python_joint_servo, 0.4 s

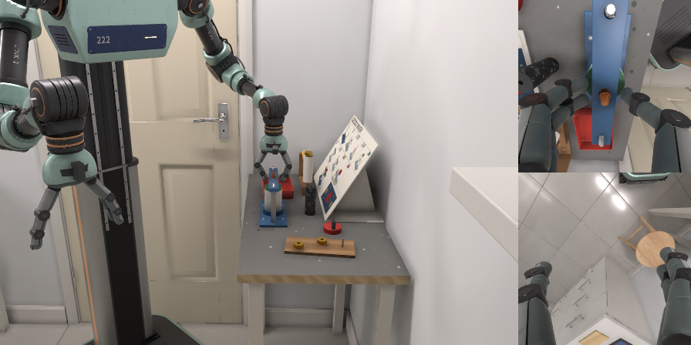R joints 18 20 96 21 -114 -88, 493 -346 293, 0 0 -100, 0 100 0, 126, tips 0 -75 146, 12 74 147, -12 74 147. L joints -29 40 109 34 -77 57, 272 399 138, -2 2 -100, -71 -70 0, 38, tips 0 28 145, 12 -27 146, -12 -27 146. Torso joints 932. Base. Camera 1264 -646 672, -67 66 -34, 70 71 0
right.servo_j([0.314, 0.354, 1.684, 0.371, -1.992, -1.528])
right.gripper.move(0.126)
right.move_thumb(0.000, -0.075, 0.146)
right.move_index(0.012, 0.074, 0.147)
right.move_middle(-0.012, 0.074, 0.147)
left.servo_j([-0.507, 0.692, 1.907, 0.594, -1.351, 1.000])
left.gripper.move(0.038)
left.move_thumb(0.000, 0.028, 0.145)
left.move_index(0.012, -0.027, 0.146)
left.move_middle(-0.012, -0.027, 0.146)
torso.move(0.932)
base.move(0.000, 0.000, 0.000)

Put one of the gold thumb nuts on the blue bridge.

left.servo_j([-0.529, 0.755, 1.961, 0.637, -1.360, 1.053])
left.gripper.move(0.042)
left.move_thumb(0.000, 0.030, 0.145)
left.move_index(0.012, -0.028, 0.146)
left.move_middle(-0.012, -0.028, 0.146)
